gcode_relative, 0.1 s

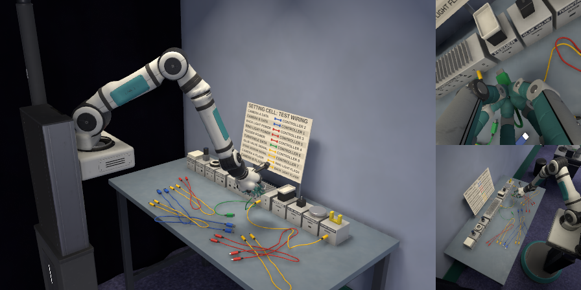R 619 -289 988, 66 6 -75, -74 -7 -67, 5, tips 0 -10 145, 11 -4 146, 7 7 146, -7 8 147, -11 -4 147. Base. Camera -459 -1376 1748, 59 73 -34, 78 -62 0

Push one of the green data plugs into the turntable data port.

G91 G1 X1.6 Y-9.8 Z1.0 A-0.1 B-0.6 C-0.5 S0.0
